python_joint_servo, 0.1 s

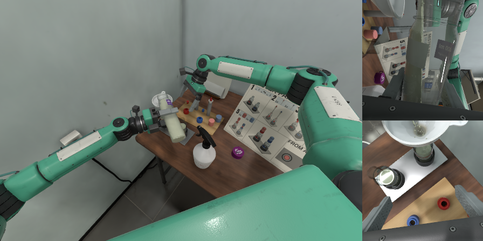R joints 78 45 -87 80 108 -71 -67, 664 -228 143, -6 45 -89, 99 12 0, 110. L joints 53 27 -76 99 145 -20 174, 530 -132 215, 3 -100 0, -15 -1 99, 55. Torso joints 630. Base. Head -18 49. Camera 130 -26 667, 62 -20 -76, -31 -95 0
right.servo_j([1.363, 0.784, -1.525, 1.398, 1.881, -1.236, -1.177])
right.gripper.move(0.110)
left.servo_j([0.925, 0.469, -1.328, 1.729, 2.524, -0.357, 3.030])
left.gripper.move(0.055)
torso.move(0.630)
base.move(0.000, 0.000, 0.000)
head.move(-0.319, 0.861)

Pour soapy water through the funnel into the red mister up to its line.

left.servo_j([0.927, 0.470, -1.329, 1.730, 2.525, -0.356, 3.032])
left.gripper.move(0.045)
